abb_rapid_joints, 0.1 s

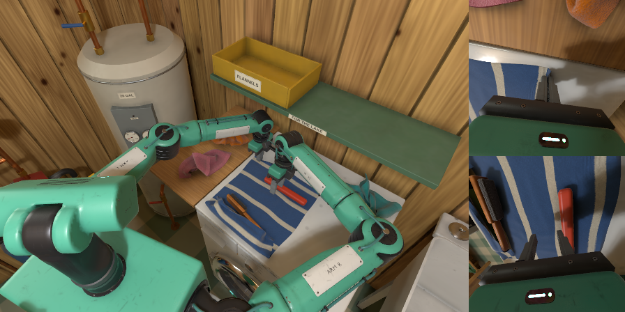R joints 85 39 -84 94 -84 96 -18, 591 -191 66, -18 5 -98, 94 -28 -19, 42. L joints 90 -8 -107 37 104 -80 -63, 746 -66 13, 0 0 -100, 96 -28 0, 2. Torso joints 577. Base. Camera 11 -306 899, 59 29 -75, 41 -91 -3
T_ROB_R: MoveAbsJ [84.5,39.1,-84.2,93.6,-84.2,96.5,-18.3], vmax, fine, tool0;
T_ROB_R: g_MoveTo 42.4;
T_ROB_L: MoveAbsJ [90.4,-8.3,-107.2,36.6,104.1,-79.8,-62.9], vmax, fine, tool0;
T_ROB_L: g_MoveTo 2.2;
Set_torso [577.3];
Set_base [0.0,0.0,0.0];

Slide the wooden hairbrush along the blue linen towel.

T_ROB_R: MoveAbsJ [83.4,36.4,-82.9,93.3,-76.7,99.4,-14.3], vmax, fine, tool0;
T_ROB_L: g_MoveTo 0.0;
Set_base [0.1,0.1,0.0];
